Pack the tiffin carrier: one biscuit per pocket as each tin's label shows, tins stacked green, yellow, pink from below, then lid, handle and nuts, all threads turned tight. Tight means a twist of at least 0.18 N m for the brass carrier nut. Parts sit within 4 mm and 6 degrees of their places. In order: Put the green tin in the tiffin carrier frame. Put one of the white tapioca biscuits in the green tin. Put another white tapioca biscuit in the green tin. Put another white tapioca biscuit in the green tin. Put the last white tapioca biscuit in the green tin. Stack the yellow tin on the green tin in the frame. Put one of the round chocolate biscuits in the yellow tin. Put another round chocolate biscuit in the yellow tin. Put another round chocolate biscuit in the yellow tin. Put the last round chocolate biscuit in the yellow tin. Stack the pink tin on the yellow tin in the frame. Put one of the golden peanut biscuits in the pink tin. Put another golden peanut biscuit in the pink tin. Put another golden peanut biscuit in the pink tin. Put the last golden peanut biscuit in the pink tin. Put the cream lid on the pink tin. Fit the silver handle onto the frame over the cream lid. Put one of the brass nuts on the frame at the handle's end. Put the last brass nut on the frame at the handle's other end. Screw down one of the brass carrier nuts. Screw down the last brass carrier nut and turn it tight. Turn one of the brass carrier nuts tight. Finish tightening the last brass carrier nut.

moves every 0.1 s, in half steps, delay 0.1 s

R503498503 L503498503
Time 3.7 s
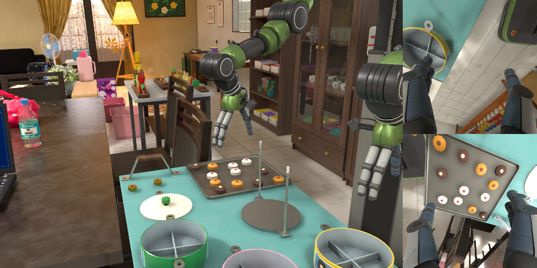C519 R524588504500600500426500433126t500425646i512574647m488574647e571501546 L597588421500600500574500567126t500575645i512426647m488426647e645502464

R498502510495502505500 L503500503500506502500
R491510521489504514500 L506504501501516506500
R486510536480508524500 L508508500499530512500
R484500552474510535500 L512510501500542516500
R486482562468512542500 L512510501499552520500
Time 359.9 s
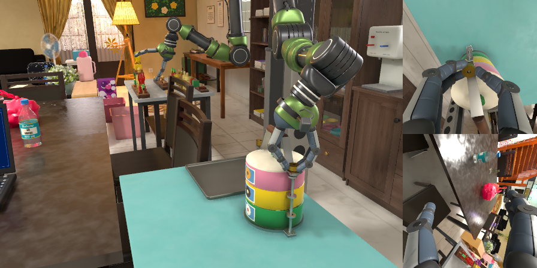C519 R433552671420559494441420495126t500425646i512574647m488574647e544543681 L549579425500600500401500512012t500516644i512487645m488485646e566518509

hold
L504498501500534500500
L503498503500560500500
L503498503500562500500
hold
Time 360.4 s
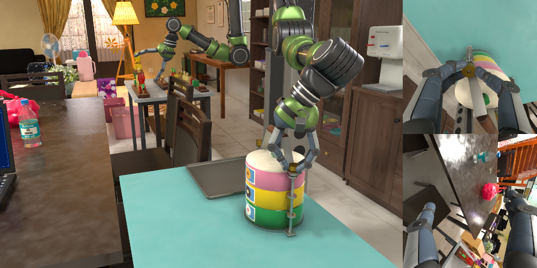C519 R432552671420559494441420495126t500425646i512574647m488574647e544543681 L549579425500600500406500533012t500516644i512487645m488486646e565514505

hold
hold
hold
hold
L502496502t500478489i500516493m500519492
L502496502500496500500t500492497i500506498m500507498
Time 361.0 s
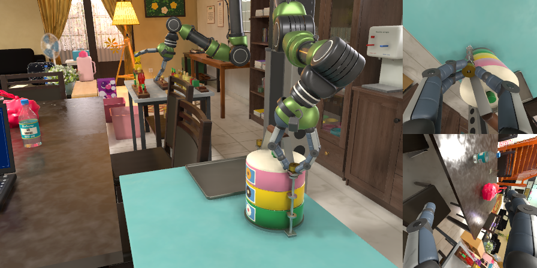C519 R433552671420559494441420495126t500425646i512574647m488574647e544543681 L549579425500600500409500541012t500516644i512487645m488485646e565512504

L502496500500468500500t500501500i500499500m500499500
L502496500500434500500t500502500i500498500m500498500
L502498502500406502500t500503500i500497500m500497500
L502498502500398502500t500503500i500496500m500497500
L499498504500420502500t500505500i500492500m500494499
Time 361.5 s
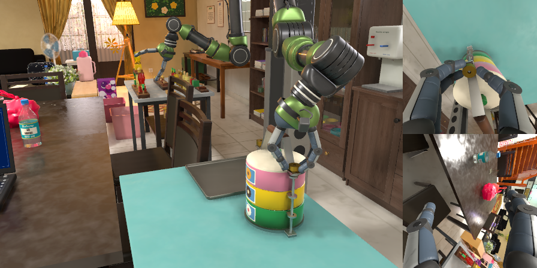C519 R433552671420559494441420495126t500425646i512574647m488574647e544543681 L549578425501600500400501503021t500521644i512483646m488482646e566519511

Lt500505501i500493501m500495500
Lt500502501
hold
L502498502
hold
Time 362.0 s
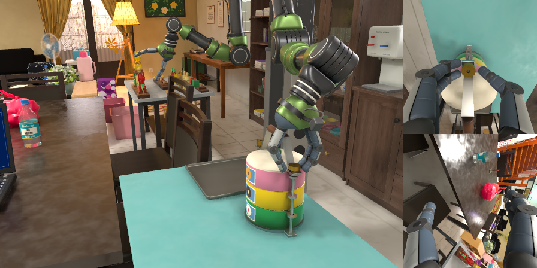C519 R432552671420559494441420495126t500425646i512574647m488574647e544543681 L549578425500600500402500482030t500525645i512477646m488477646e566522514

hold
hold
hold
L504496501500498500500
hold
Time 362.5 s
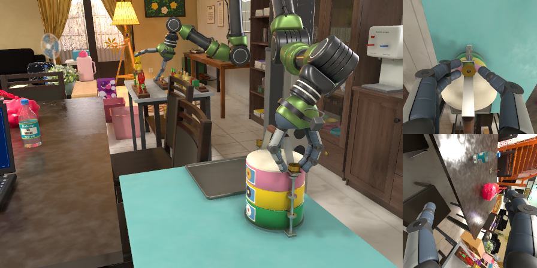C519 R433552671420559494441420495126t500425646i512574647m488574647e544543681 L549578425500600500402500482030t500524645i512477647m488477646e566522514

hold
hold
hold
Lt500496500i500504500m500504500
Lt500495500i500505500
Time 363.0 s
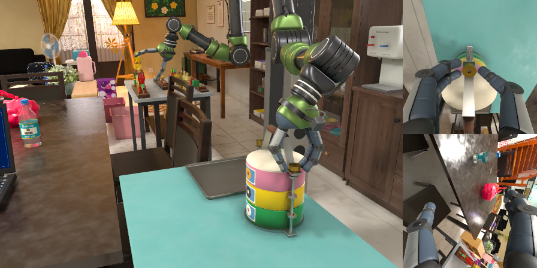C519 R433552671420559494441420495126t500425646i512574647m488574647e544543681 L549578425500600500402500481029t500523645i512477647m488478646e566522514

Lt500495500i500505500m500505500
Lt500495500i500505500m500505500
Lt500495500i500505500m500504500
Lt500501500i500505500m500499500
L502498502t500501500i500505500m500499500
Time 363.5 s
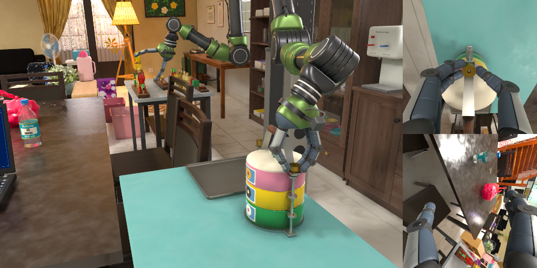C519 R432552671420559494441420495126t500425646i512574647m488574647e544543681 L549578425500600500402500481018t500519646i512484647m488482647e566522514

Lt500493497i500504498m500505498
Lt500480492i500512495m500515495
Lt500478490i500513494m500516494
Lt500478490i500515494m500517494
Lt500477489i500517493m500518493
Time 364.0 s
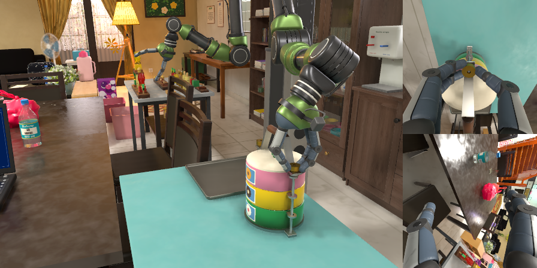C519 R432552671420559494441420495126t500425646i512574647m488574647e544543681 L549578424500600500402500481014t500516645i512486646m488483646e566522514

L502496502498506500500t500476488i500518492m500520492
L502498502498536500500t500473486i500520491m500522491
L502498502500564500500t500470484i500522489m500525489
L501498504500564502500t500469483i500523489
L503496507502544502500i500517491m500527487
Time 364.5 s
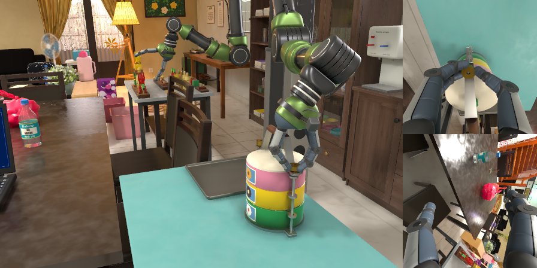C519 R432552671420559494441420495126t500425646i512574647m488574647e544543681 L549579424501600500400501503010t500515644i512493644m488482647e566519510

L502496509t500471483i500513493m500529486
hold
hold
hold
L503498507500534500500t500472484i500512494
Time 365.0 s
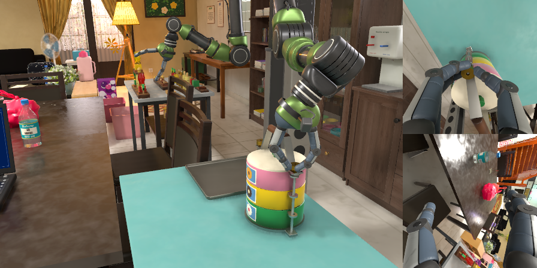C519 R433552671420559494441420495126t500425646i512574647m488574647e544543680 L549578424500600500401500512009t500514644i512493643m488481647e566517509

L501498506500560500500
L501496506500562500500
Li500511495m500531485
hold
hold
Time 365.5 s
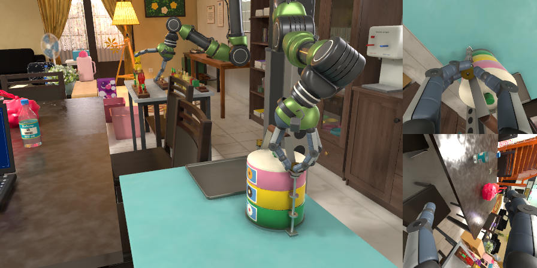C519 R432552671420559494441420495126t500425646i512574647m488574647e544543681 L549579425501600500408501540009t500514643i512493643m488481647e565512504

hold
hold
hold
hold
hold
Lt500473485i500510496m500532484
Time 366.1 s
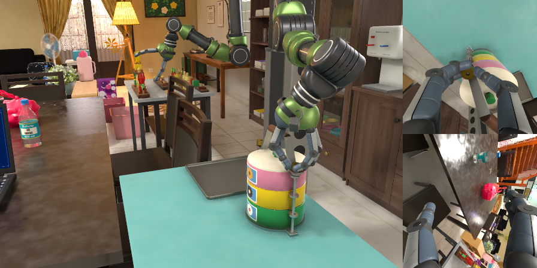C519 R432552671420559494441420495126t500425646i512574647m488574647e544543681 L549579425501600500409501541009t500513643i512494643m488481647e565512503

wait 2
L503494503t500480490i500506497m500523490
Lt500494498i500502499m500507498
Lt500501500i500499500m500499500
L502494502t500502500i500498500m500498500
Lt500503500i500497500m500497500
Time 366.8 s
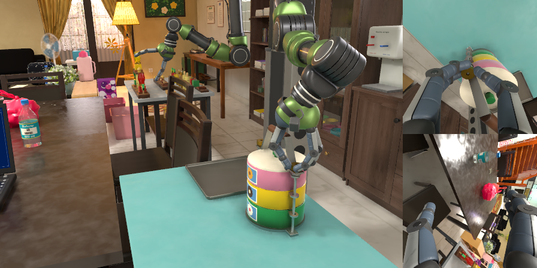C519 R432552671420559494441420495126t500425646i512574647m488574647e544543681 L550578425501600500409500541011t500515644i512493644m488480647e565512503

Lt500504500i500494500m500497500
Lt500509501i500485502m500495500
Lt500507501i500482502m500498500
Li500489502
Li500496501
